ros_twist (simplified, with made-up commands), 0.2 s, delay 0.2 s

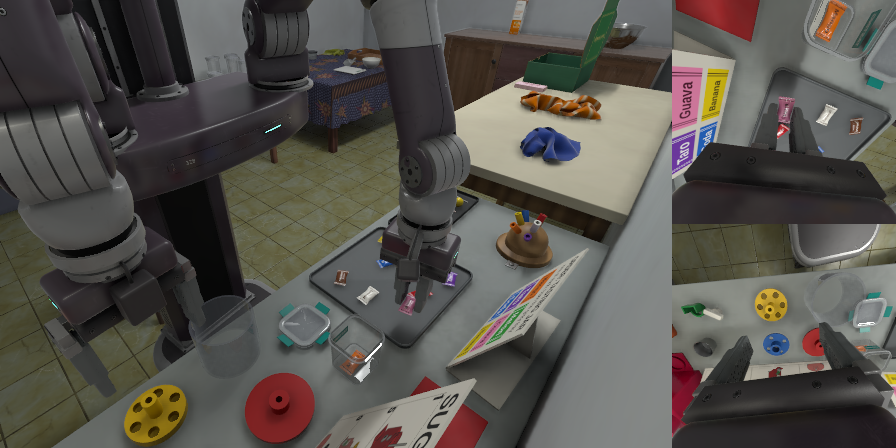R 309 -281 140, 0 0 -100, 0 100 0, 94. L 473 22 57, 1 0 -100, -100 -9 -1, 20. Base. Camera 608 -345 468, -49 64 -59, 80 60 0

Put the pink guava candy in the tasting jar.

right_twist: {linear: {x: 0.000, y: 0.000, z: 0.000}, angular: {x: 0.00, y: 0.00, z: 0.00}}
right_gripper: {position: 0.094}
left_twist: {linear: {x: -0.041, y: -0.202, z: 0.039}, angular: {x: -0.01, y: -0.01, z: -0.30}}
left_gripper: {position: 0.017}
cmd_vel: {linear: {x: 0.000, y: 0.000}, angular: {z: 0.00}}
